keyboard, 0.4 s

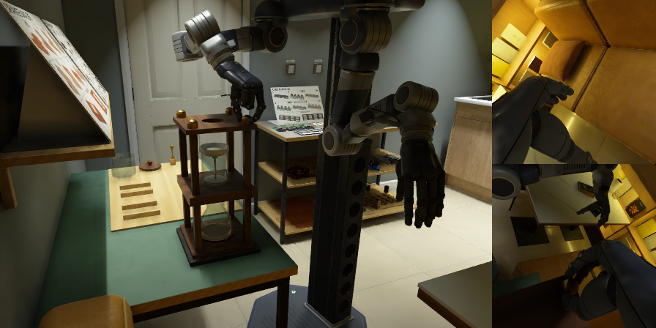R 3 163 865, -1 100 0, 90 1 -43, 18, tips 14 30 124, 24 62 125, 6 63 125, -10 41 63, -21 40 56. L 332 310 654, 0 100 0, 21 0 98, 96, tips 15 12 123, 21 -106 124, 4 -106 125, -13 -107 122, -28 -104 102. Base. Camera 547, 0 32 95, 100 0 0

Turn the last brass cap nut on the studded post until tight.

R> r2 s1 e38 x15 thumb 2 7 -3 index -1 -3 -1 middle 0 -3 -1 ring 0 0 -3 little -1 0 -3
